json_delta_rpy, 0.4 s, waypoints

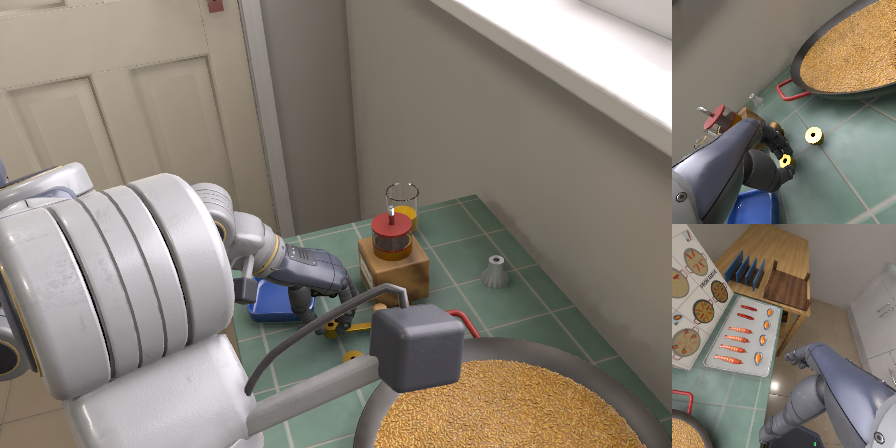R 459 -257 279, 25 18 -95, -2 -98 -19, 96, tips 15 -12 123, 21 106 124, 4 106 125, -13 107 122, -28 104 102. L 435 248 30, 6 1 -100, -98 -18 -6, 13, tips 15 -36 124, 24 -63 125, 6 -65 125, -10 -43 56, -22 -42 51. Base. Camera 481 -351 633, -3 81 -58, 100 -3 -8

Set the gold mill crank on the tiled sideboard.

{"right": {"position": {"x": -0.3, "y": 0.2, "z": 0.2}, "rotation": {"roll": 0.0, "pitch": -0.1, "yaw": 0.0}}, "left": {"position": {"x": 0.0, "y": 0.0, "z": -8.0}, "rotation": {"roll": 0.1, "pitch": -0.2, "yaw": 0.2}, "grip": 0.15, "thumb": {"thumb_x": -0.1, "thumb_y": 2.0, "thumb_z": 0.0}, "index": {"index_x": 0.1, "index_y": -1.7, "index_z": 0.1}, "middle": {"middle_x": 0.0, "middle_y": -1.7, "middle_z": -0.1}, "ring": {"ring_x": -0.5, "ring_y": 0.5, "ring_z": 0.5}, "little": {"little_x": 0.6, "little_y": 0.4, "little_z": 0.3}}, "base": {"forward": 0.1, "left": 0.3, "turn_left": 0.0}}
